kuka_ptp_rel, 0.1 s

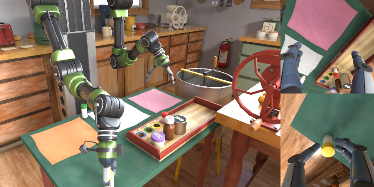R joints 5 34 59 -25 -61 -138, 719 -322 52, 0 0 -100, -75 66 0, 37, tips 0 -27 146, 12 27 147, -12 27 147. L joints -4 -9 137 -21 -93 -154, 413 240 163, 0 0 -100, 86 51 0, 126, tips 0 75 145, 12 -74 147, -12 -74 147. Torso joints 601. Base. Camera 1152 -595 582, -67 62 -41, 67 74 2

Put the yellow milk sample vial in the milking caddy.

R: GRIP(28.4)
R: SET_thumb({thumb_x 0.0, thumb_y 2.4, thumb_z -0.1})
R: SET_index({index_x 0.0, index_y -1.8, index_z 0.1})
R: SET_middle({middle_x 0.0, middle_y -2.1, middle_z -0.1})
